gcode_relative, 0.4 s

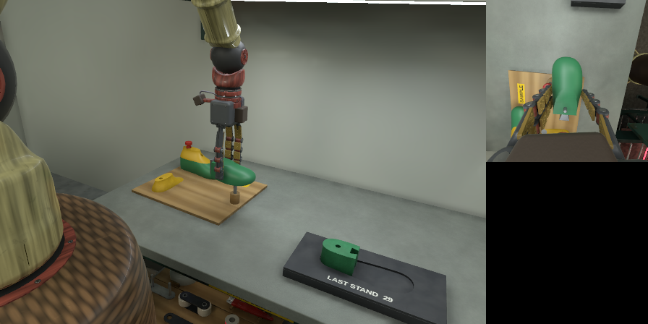R 583 164 139, 0 0 -100, -95 -30 0, 63. Camera -13 -398 495, 70 60 -38, 66 -75 4

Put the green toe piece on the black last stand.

G91 G1 X2.1 Y-111.5 Z0.1 A0.2 B0.3 C1.1 S54.9
